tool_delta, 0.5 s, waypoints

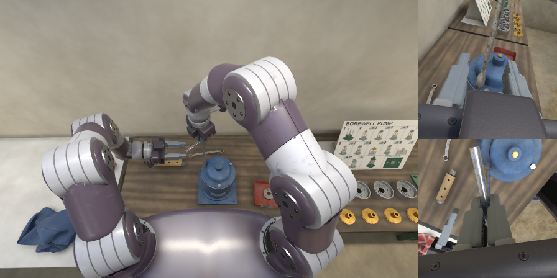R -22 629 408, 5 100 5, 66 1 -75, 9. L -105 714 408, 98 18 10, 10 1 -99, 44. Base. Camera 1060, 0 84 55, 100 0 0

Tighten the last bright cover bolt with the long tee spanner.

R510500504500493501491 L501500586501501500500 B500500500
